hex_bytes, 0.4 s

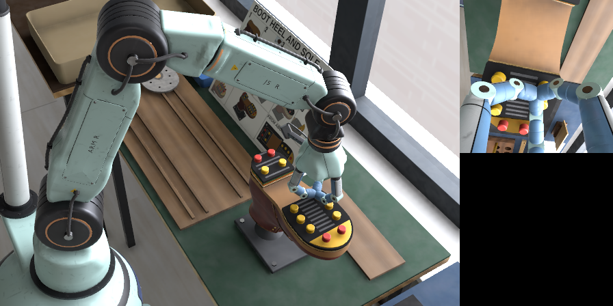R 174 906 763, 0 100 0, 97 0 23, 0, tips 0 -6 132, 5 4 133, -6 3 133. Base. Camera 1947, 0 72 70, 100 -1 0

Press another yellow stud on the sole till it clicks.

8208618E5800800800FFF8007CF81D84D8338347B282B836800800800
